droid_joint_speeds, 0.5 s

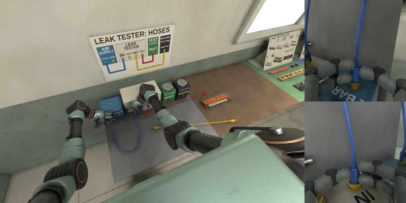R joints 30 -7 59 23 -87 -88, 573 -55 48, 0 50 -87, -1 87 50, 9, tips 0 -14 130, 12 11 131, -12 12 131. L joints 31 -3 58 27 -89 -91, 572 91 49, -2 -50 -87, 4 87 -50, 7, tips 0 14 130, 12 -9 131, -12 -11 132. Torso joints 800. Base. Camera 125 -27 754, 57 -22 -79, -36 -93 0

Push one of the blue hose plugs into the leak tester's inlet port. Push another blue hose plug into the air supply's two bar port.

[0.00, 0.00, -0.01, 0.00, 0.00, 0.00, 0.79, 0.000, -0.020, 0.000, 0.000, 0.022, 0.000, 0.000, 0.020, 0.000, 0.00, 0.00, -0.01, 0.00, 0.00, 0.00, 0.80, 0.000, 0.018, -0.001, 0.000, -0.025, -0.002, 0.000, -0.021, -0.001, 0.000, 0.000, 0.000, 0.000]
